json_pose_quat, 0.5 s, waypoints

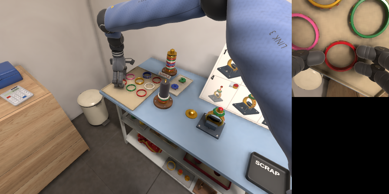R 716 345 13, -1 0 -100, -99 -14 1, 49, tips 0 -37 163, 15 35 162, -15 35 163. Camera 135 23 531, 68 20 -71, 28 -96 0
{"arm": {"position": [0.716, 0.345, 0.013], "rotation": [0.003, 0.755, -0.656, -0.004], "gripper": 0.049, "thumb": [0.000, -0.037, 0.163], "index": [0.015, 0.035, 0.162], "middle": [-0.015, 0.035, 0.163]}}

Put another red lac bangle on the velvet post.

{"arm": {"position": [0.714, 0.339, 0.044], "rotation": [0.004, 0.749, -0.663, -0.004], "gripper": 0.032, "thumb": [0.000, -0.032, 0.159], "index": [0.015, 0.030, 0.159], "middle": [-0.015, 0.030, 0.159]}}
